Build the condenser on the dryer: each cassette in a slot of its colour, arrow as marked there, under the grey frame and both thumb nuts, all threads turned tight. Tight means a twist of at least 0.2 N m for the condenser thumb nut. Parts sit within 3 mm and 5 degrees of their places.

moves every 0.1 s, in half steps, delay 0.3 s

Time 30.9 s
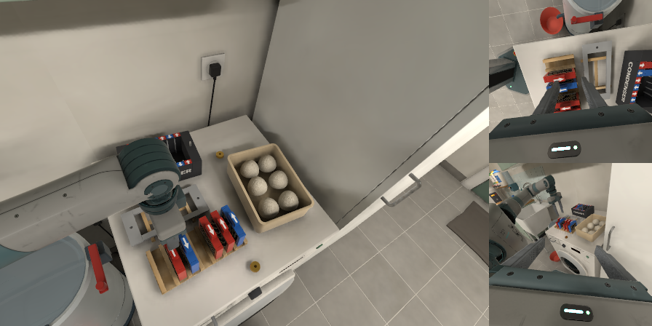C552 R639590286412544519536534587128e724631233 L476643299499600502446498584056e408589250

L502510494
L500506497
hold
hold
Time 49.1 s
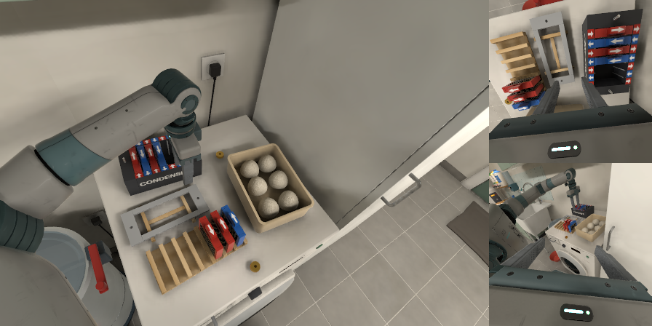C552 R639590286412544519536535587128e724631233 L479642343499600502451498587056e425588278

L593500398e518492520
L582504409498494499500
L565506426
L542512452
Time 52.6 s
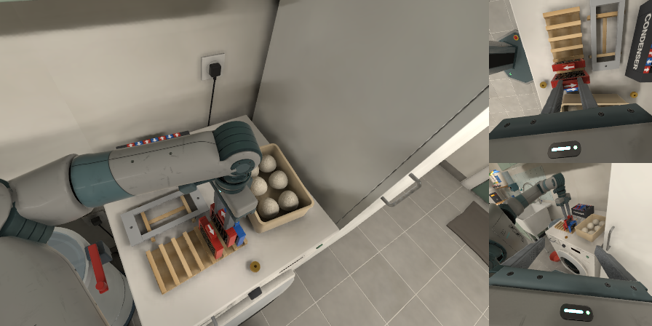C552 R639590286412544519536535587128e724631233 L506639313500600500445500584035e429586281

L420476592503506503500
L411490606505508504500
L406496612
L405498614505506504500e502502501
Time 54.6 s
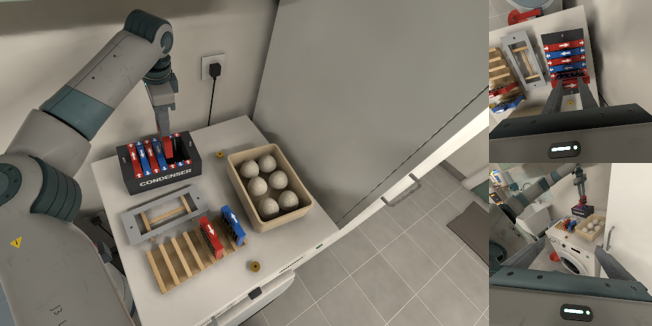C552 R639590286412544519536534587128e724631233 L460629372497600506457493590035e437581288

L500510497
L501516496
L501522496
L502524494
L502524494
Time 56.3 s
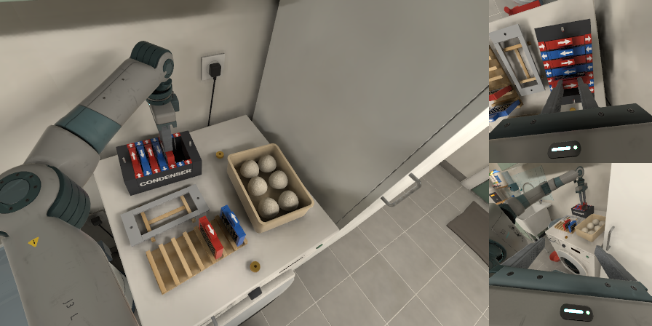C552 R639590287412544519536534587128e724631233 L460646372500600501456499590035e437589289

L500518497
L500510497500500500521
hold
hold
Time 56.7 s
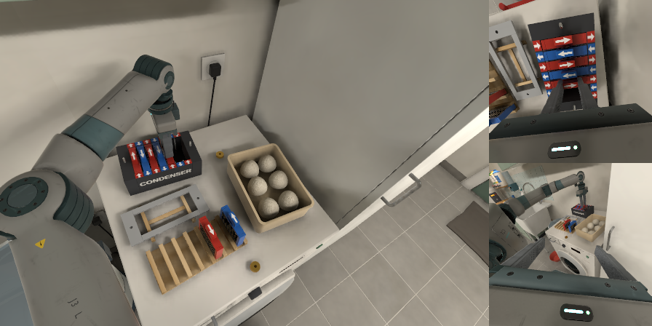C552 R639590287412544519536534587128e724631233 L460653372500600500456500590035e437593290

hold
hold
hold
L500482497
L501462496
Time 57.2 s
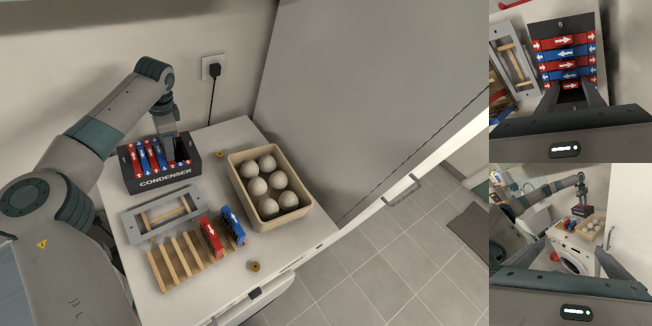C552 R639590286412544519536534587128e724631233 L460654372500600500456500590056e437593290

L510436488e502464501
L524424473
L546438450500498500500
L568462429500496500500
L583484413500494500500
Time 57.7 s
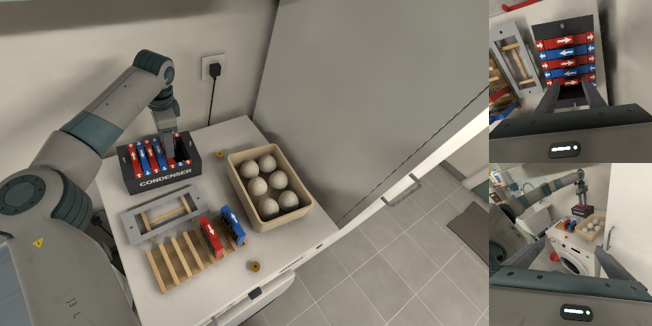C552 R639590287412544519536535587128e724631233 L461648371500600500456500590056e437591290

L592494402500494500500
L598498399498494499500
L599500397498494499500
L599500397498494499500e494502495
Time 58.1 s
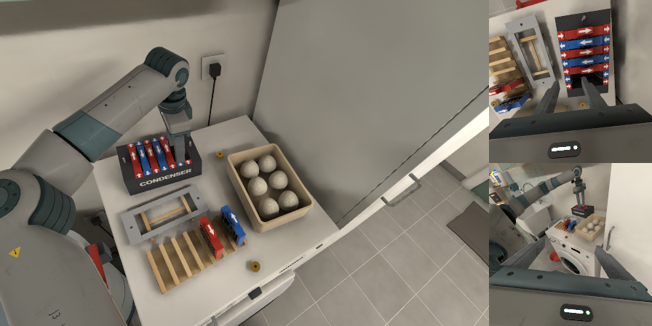C552 R639590286412544519536535587128e725631233 L472642361500600501454499589056e433588286

L599500397498494499500e500496500
L600500396498494499500
L600502396500494497500
L600500399500494497500
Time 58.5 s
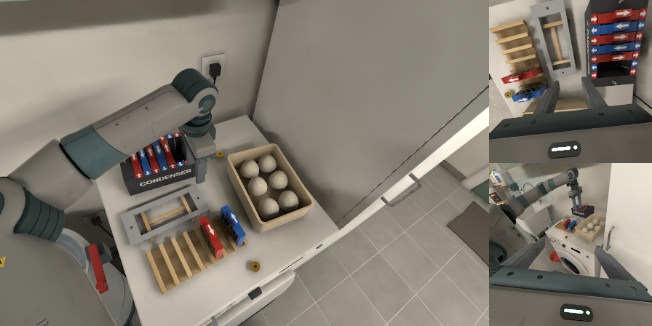C552 R639590286412544519536535587128e724631233 L487642345499600501452499587056e430589283

L596500400
L583502413497496497500
L567506431498496499500
L542512454
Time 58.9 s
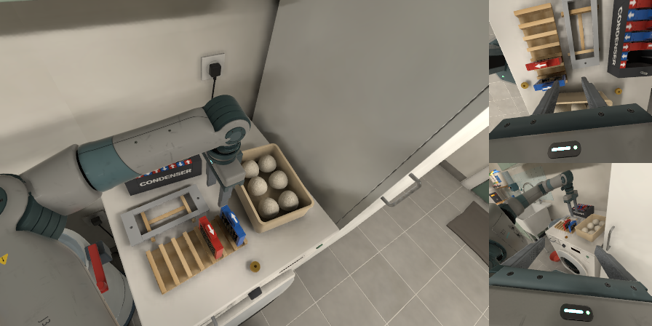C552 R639590286412544519536535587128e724631233 L505642327499600502448498586056e432588285

L523516475498498499500
L509514486
L502510494
hold
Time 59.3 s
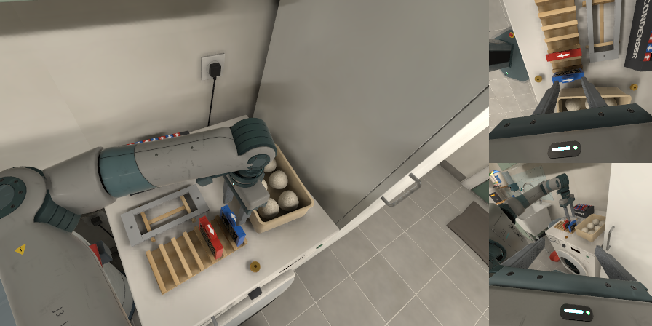C552 R639590286412544519536535587128e724631233 L513644318499600501447499585056e435588288

hold
hold
L498506499
L498516499498500499500
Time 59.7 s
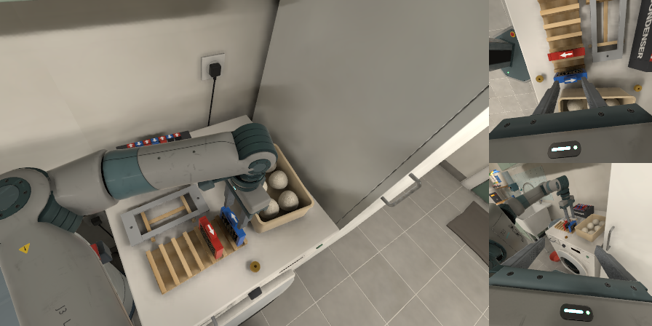C552 R639590286412544519536534587128e724631233 L514645318500600501447500585056e435589288

L497532497
L497542497e498520499
L497542497
L500534497
L500520497
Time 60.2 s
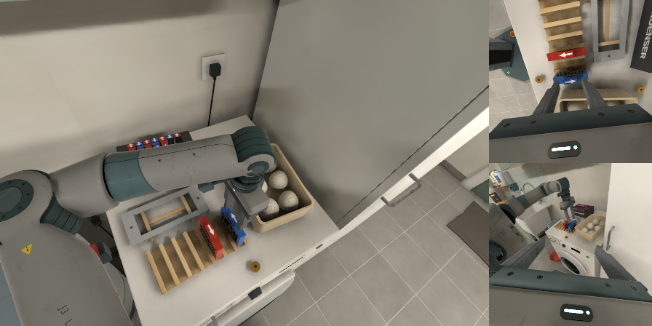C552 R639590286412544519536534587128e724631233 L514648318500600500447500585056e435591288

hold
hold
L497500497500500500468
hold
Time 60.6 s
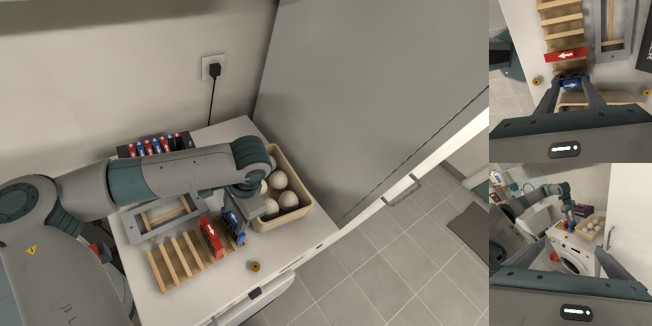C552 R639590286412544519536534587128e724631233 L514654318500600500447500585056e435593287

hold
hold
hold
hold
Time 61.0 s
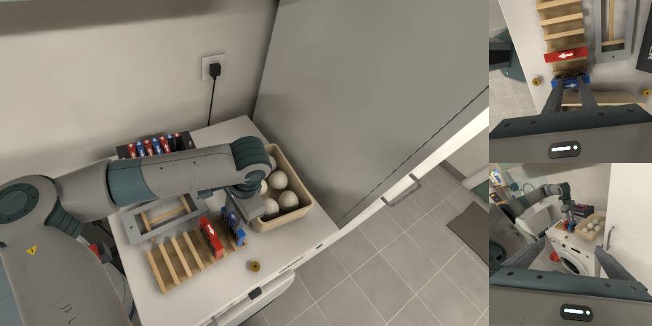C552 R639590286412544519536535587128e724631233 L514654318500600500447500585035e435594287

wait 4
L497488497
L497472497
L498434499
L498398499
L500372497
L500368497500498500500
L500390497500484500500e512434502
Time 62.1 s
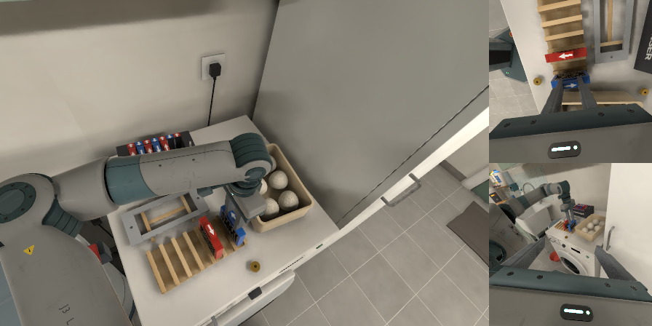C552 R639590287412544519536535587128e724631233 L513651318500600500447501585035e435592287

L500422497500466500500
L497456497500434500500
L497480497500404500500
L497492497500378500500
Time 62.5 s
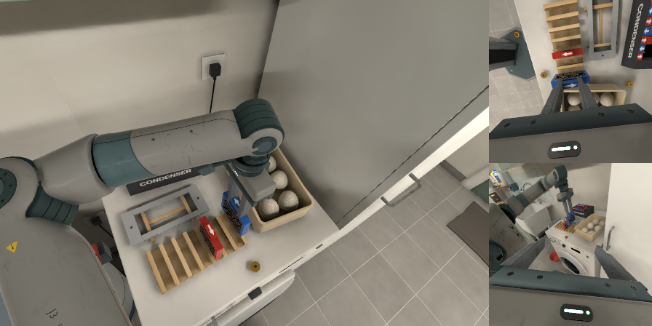C552 R639590286412544519536534587128e724631233 L514631318501600500445500584035e436581288

L497498497500362500500e499476494
L500498497500354500500
L500498497500352500500
L500498497500350500500
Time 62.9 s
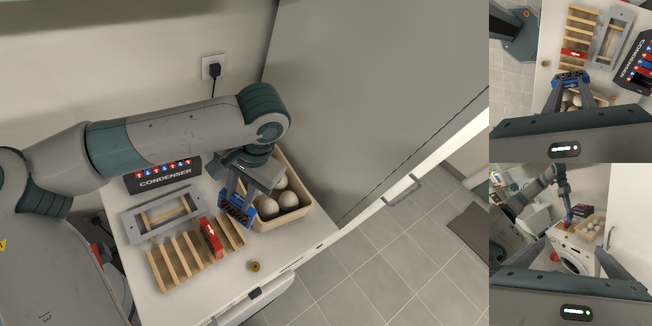C552 R639590286412544519536535587128e724631233 L514626318500600500414500551035e436576287

L498498499501352498500
L497498497501356498500e499476492
L496498499501366498500
L492498504501392498500
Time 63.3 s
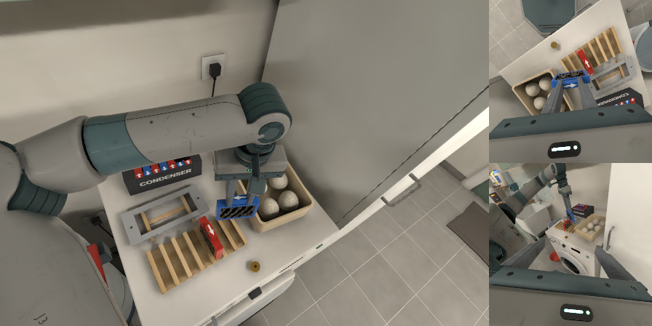C552 R639590286412544519536534587128e724631233 L514626318500600500404500473035e436572286

L483498515501420498500
L464498538501440498500
L444498563501450498500
L423498585503454500500
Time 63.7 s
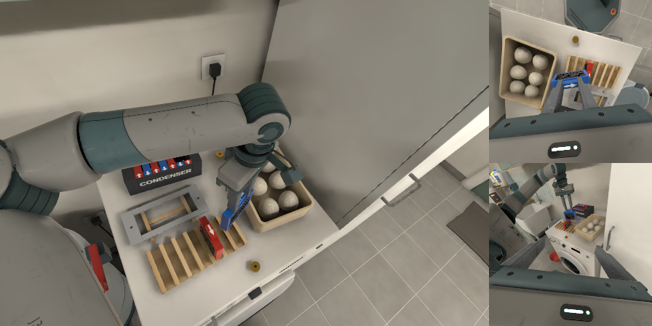C552 R639590286412544519536534587128e724631233 L513626318500600500447500415035e436569285

L412498596504454501500e484508487
L407498602504456501500e489506491
L405498604507456501500e497502497
L404498605507456501500
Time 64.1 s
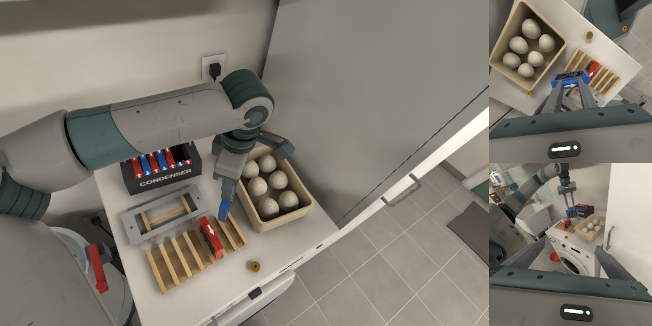C552 R639590286412544519536534587128e724631233 L507626327501600501476501403035e434569283

L404498605506456502500
L404498605506456502500
L405498604506456502500
L405498604506456502500
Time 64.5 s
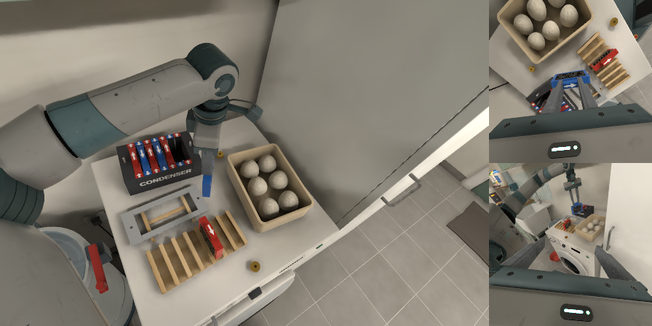C552 R639590286412544519536534587128e724631233 L492626343501600503501503400035e432570282

L408498600506458502500
L419500587505464504500e539498534
L436504569505470504500
L458508543
